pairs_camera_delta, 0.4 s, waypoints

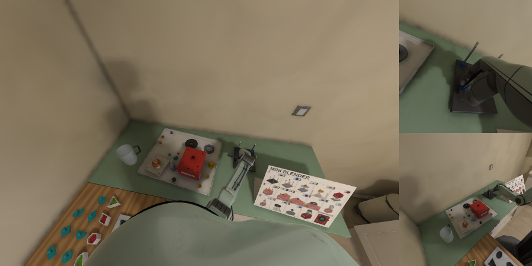R 294 205 1018, -9 60 79, 51 -65 56, 12, tips 20 40 148, 31 71 149, 8 72 150, -13 52 67. Base. Head -29 49. Camera 953, 0 -65 -76

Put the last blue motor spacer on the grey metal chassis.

position x=+0 y=+4 z=+4 rotation rx=+0.1 ry=+0.2 rz=-0.1 grip=-12 thumb thumb_x=+0 thumb_y=+11 thumb_z=-3 index index_x=-1 index_y=-6 index_z=-2 middle middle_x=+0 middle_y=-6 middle_z=-2 ring ring_x=+0 ring_y=+0 ring_z=+0 | base forward=+0 left=+0 turn_left=+0.0
